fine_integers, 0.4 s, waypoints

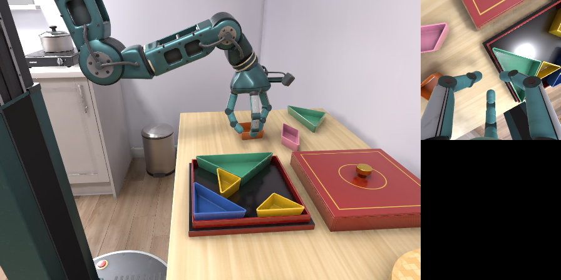R 475 -2 952, 4 -18 -98, -86 -50 6, 38, tips 0 -28 152, 24 14 152, -24 14 152. Base. Camera 326 -612 1239, 7 89 -46, 100 -8 -1
47473,-187,95168,26030,-14885,1874,3846,0,-2773,15229,2364,1365,15213,-2387,1378,15224,0,0,0

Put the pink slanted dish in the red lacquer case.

59745,9395,93619,28443,-13358,3188,3960,0,-2809,15227,2417,1418,15213,-2440,1432,15223,5,0,3
